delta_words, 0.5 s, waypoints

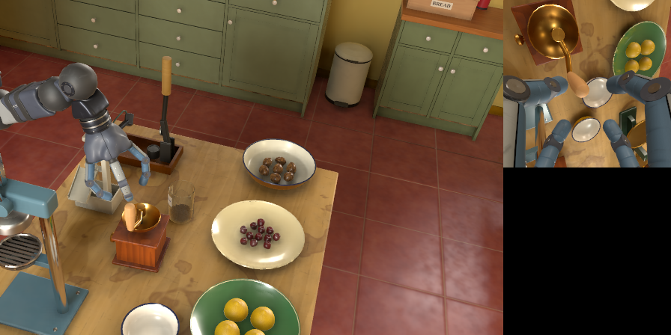R -187 797 872, 34 93 -14, 35 -26 -90, 61, tips 0 -39 146, 39 0 147, 0 38 147, -39 0 147. Base. Camera 1079, 7 63 77, 99 -11 0

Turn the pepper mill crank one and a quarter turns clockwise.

R right 6 down 50 near 9 tipaway 0 close 32t500514500i485500500m500485500r515500500 B500499500
